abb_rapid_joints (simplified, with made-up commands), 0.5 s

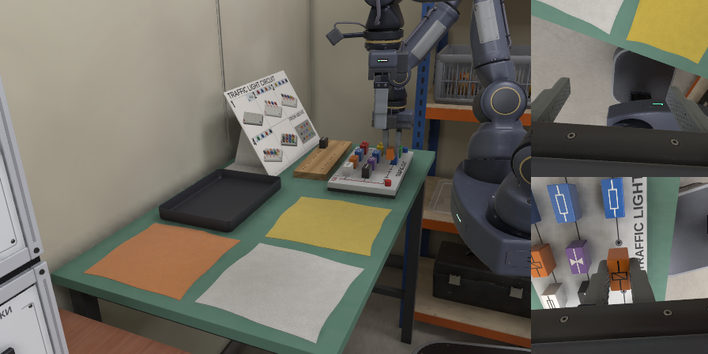R joints -1 12 -8 130 -29 39 118, 321 -260 94, 0 0 -100, -98 21 0, 21. L joints -30 3 -14 97 -19 86 19, 369 210 322, 0 0 -100, 0 -100 0, 110. Torso joints 496. Base. Camera 390 1112 550, 21 -91 -37, -98 -20 -4
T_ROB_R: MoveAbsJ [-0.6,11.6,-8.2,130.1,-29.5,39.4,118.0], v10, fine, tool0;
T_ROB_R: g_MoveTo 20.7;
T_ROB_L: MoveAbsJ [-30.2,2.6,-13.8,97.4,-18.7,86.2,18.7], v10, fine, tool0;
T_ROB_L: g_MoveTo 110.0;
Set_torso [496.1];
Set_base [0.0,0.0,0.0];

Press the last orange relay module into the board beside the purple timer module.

T_ROB_R: MoveAbsJ [2.2,15.3,-7.0,131.0,-32.7,34.9,120.6], v50, fine, tool0;
T_ROB_R: g_MoveTo 0.0;
T_ROB_L: MoveAbsJ [-30.3,2.5,-13.8,97.3,-18.7,86.4,18.7], v10, fine, tool0;
Set_base [-0.1,0.0,0.0];
